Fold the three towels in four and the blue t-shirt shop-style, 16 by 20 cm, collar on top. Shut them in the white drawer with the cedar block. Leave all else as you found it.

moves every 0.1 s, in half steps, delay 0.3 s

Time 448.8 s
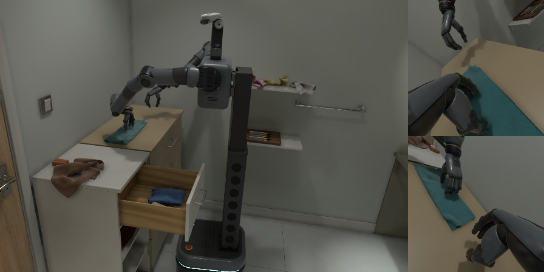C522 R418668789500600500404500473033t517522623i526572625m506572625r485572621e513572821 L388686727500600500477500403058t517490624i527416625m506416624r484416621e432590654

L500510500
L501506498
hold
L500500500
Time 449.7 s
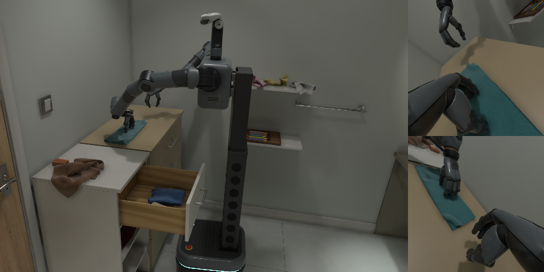C522 R418668789500600500404500474033t517522623i526572625m506572625r485572621e513572821 L388690727500600501478501402058t517490624i527416625m506416624r484416621e433594653

L500510500
L500510500
L501510498i500499499
hold
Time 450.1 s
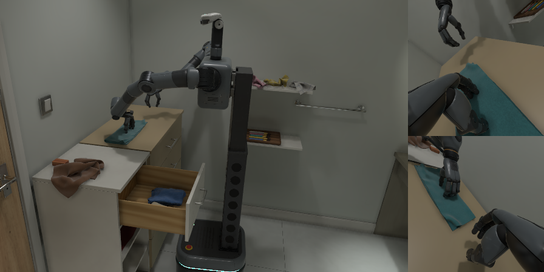C522 R418668789500600500404500473033t517522623i526572625m506572625r485572621e513572821 L388691727500600501478501402058t517490624i527417625m506416624r484416621e433595653

L500510500
Lm500499501
L501510498
hold
Li500499501
hold
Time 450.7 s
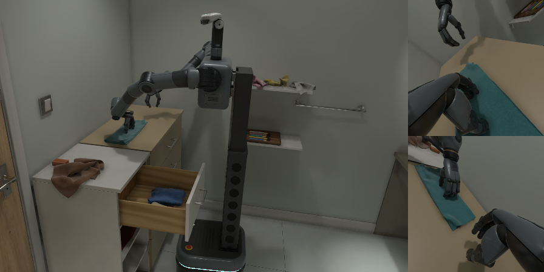C522 R418668789500600500404500473033t517522623i526572625m506572625r485572621e513572821 L388691727500600501478501402058t517491624i527416624m506416624r484416621e433596653

hold
Lm500498500
Lt500495500i500504500m500505500r500505500
hold
Li500504500r500505500
Lt500495500i500505500m500505500r500505500
Lm500505500r500505500
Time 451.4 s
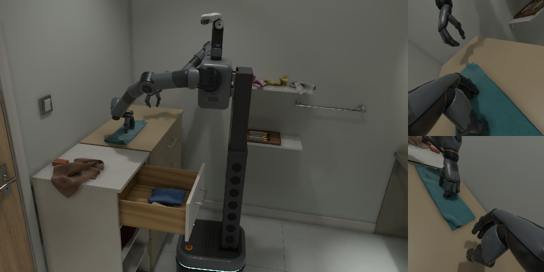C522 R418668789500600500404500473033t517522623i526572625m506572625r485572621e513572821 L388691727500600501478501402056t517490624i527417625m506418625r484418621e433596653

Li500505500m500505500r500505500
Lt500495500i500505500m500505500r500505500
L501512498i499505500m500505500r500505500
Lt500495500i499506500m500505500r500505500
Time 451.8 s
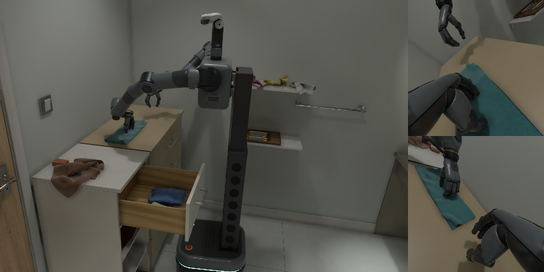C522 R418668789500600500404500474033t517522623i526572625m506572625r485572621e513572821 L388691727500600501478501402049t516487624i526421625m506423624r485424621e433596653

Lt501495500i499506500m500505500r500505500
Lt501495500i499506500m500505500r500506500
L501510496t501494500i499506500m500505500r500506500
Li499506500r501506500
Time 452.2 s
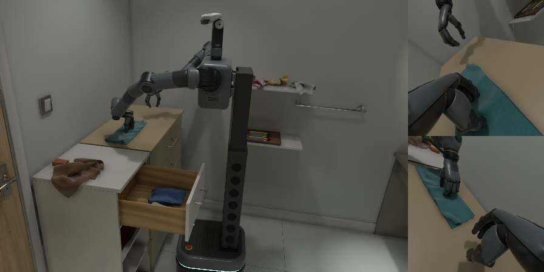C522 R418668789500600500404500474033t517522623i526572625m506572625r485572621e513572821 L388691727500600501478501402041t516485624i526426625m506428624r485430621e433596653

Lt500494500i499507500m500504501r501506500
L501512498t500494500i499507500m500504501r501506500
Lt500494500i499507499m500505500r501506500
Lt500493500i499508500m500506500r501506500
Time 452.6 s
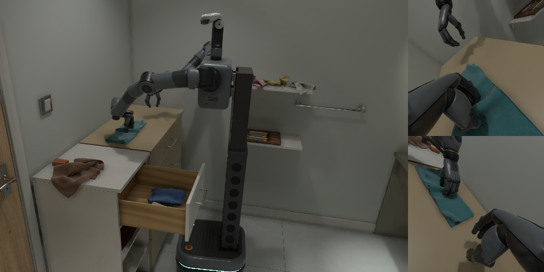C522 R418668789500600500404500474033t517522623i526572625m506572625r485572621e513572821 L388691727500600501478501402033t517481624i525431625m506432624r486437621e433596653

Lt501492500i499507500m500506500r501506500
L501510496t501492499i499507499m500505500r501506499
Lt501492499i499509499m500505500r501506499
Lt500492499m500505500r500505500
